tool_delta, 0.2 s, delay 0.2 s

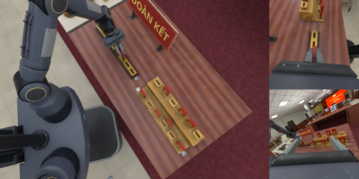R -50 593 -184, 47 7 88, 80 39 -45, 110. L -98 802 425, 35 79 -51, -83 0 -56, 11. Camera 894, -3 97 26, 100 3 0

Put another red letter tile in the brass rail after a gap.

R500500500500500500500 L495499507500500500489
